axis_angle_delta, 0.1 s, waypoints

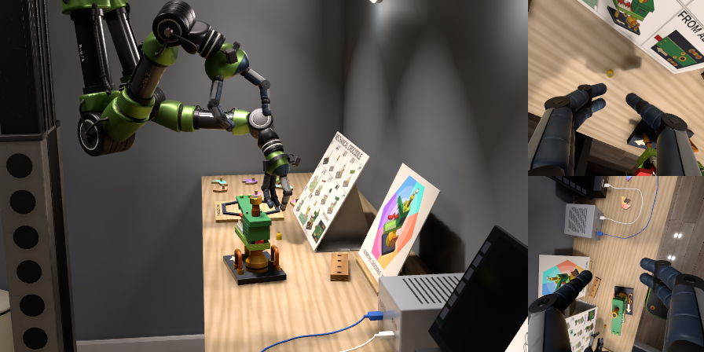R 424 -464 444, 33 -23 -91, -93 -26 -27, 65, tips 0 -42 145, 12 41 147, -12 41 146. L 545 65 112, 3 -2 -100, 47 -88 3, 26, tips 0 22 146, 12 -21 146, -12 -21 146. Base. Camera 327 -1887 650, 9 97 -23, 100 -9 -1

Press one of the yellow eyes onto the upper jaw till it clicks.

right position: 0.0 0.0 0.0; rotation: 0.39 0.84 0.38 0.3; gripper: 6.6; thumb: 0.0 0.0 0.0; index: 0.0 0.1 0.0; middle: 0.0 0.0 0.0
left position: 0.4 1.3 -4.2; rotation: 0.23 0.45 0.86 4.1; gripper: 2.7; thumb: 0.0 0.0 0.0; index: 0.0 0.0 0.0; middle: 0.0 0.0 0.0
base: 0.0 -0.1 0.0
